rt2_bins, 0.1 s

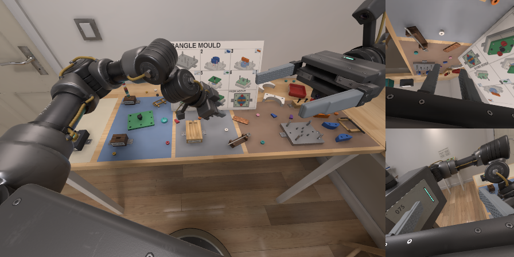R 373 -60 346, -48 86 -17, 87 46 -16, 110. L 549 45 134, 52 -53 -67, 84 47 28, 38. Base. Head 17 48. Camera 126 23 489, 64 19 -75, 29 -96 0

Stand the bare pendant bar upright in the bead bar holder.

0 128 128 128 128 128 128 0 120 116 121 130 144 142 168 128 128 128 128 128
